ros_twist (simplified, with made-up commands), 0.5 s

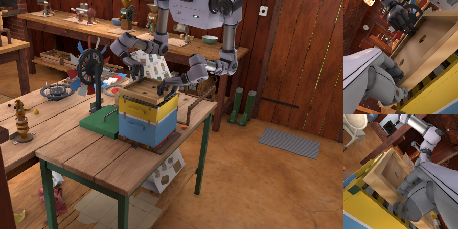R 325 -116 302, 20 36 -91, -25 92 30, 10, tips 14 34 123, 21 58 125, 5 60 125, -12 43 56, -28 40 51. L 355 118 300, 36 -22 -91, -25 91 -32, 10, tips 14 -35 124, 21 -59 125, 5 -60 125, -12 -43 56, -28 -40 51. Base. Camera 1454 1117 962, -68 -58 -46, -68 73 8

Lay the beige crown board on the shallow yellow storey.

right_twist: {linear: {x: -0.004, y: -0.002, z: -0.040}, angular: {x: 0.01, y: 0.02, z: 0.00}}
right_gripper: {position: 0.000}
right_thumb: {thumb_x: 0.000, thumb_y: 0.000, thumb_z: 0.000}
right_index: {index_x: 0.000, index_y: 0.000, index_z: 0.000}
right_middle: {middle_x: 0.000, middle_y: 0.000, middle_z: 0.000}
right_ring: {ring_x: 0.000, ring_y: 0.000, ring_z: 0.000}
right_little: {little_x: 0.000, little_y: 0.000, little_z: 0.000}
left_twist: {linear: {x: -0.005, y: 0.000, z: -0.038}, angular: {x: 0.03, y: 0.03, z: 0.00}}
left_gripper: {position: 0.000}
left_thumb: {thumb_x: 0.000, thumb_y: 0.000, thumb_z: 0.000}
left_index: {index_x: 0.000, index_y: 0.000, index_z: 0.000}
left_middle: {middle_x: 0.000, middle_y: 0.000, middle_z: 0.000}
left_ring: {ring_x: 0.000, ring_y: 0.000, ring_z: 0.000}
left_little: {little_x: 0.000, little_y: 0.000, little_z: 0.000}
cmd_vel: {linear: {x: -0.001, y: 0.000}, angular: {z: 0.000}}
